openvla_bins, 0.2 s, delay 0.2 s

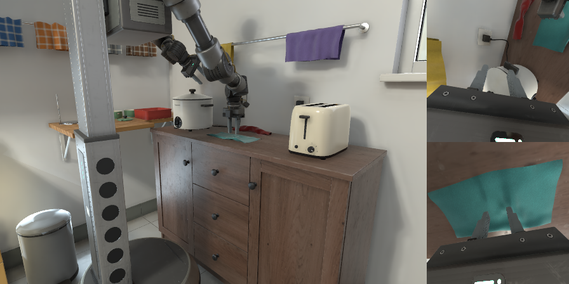R 105 -57 1320, 1 97 24, 71 16 -68, 37. L -61 -344 1370, 57 48 67, -44 86 -24, 43. Base. Camera 1080, -1 -97 -23

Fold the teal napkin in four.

128 128 128 128 128 128 86 128 128 128 128 128 128 99 128 128 128
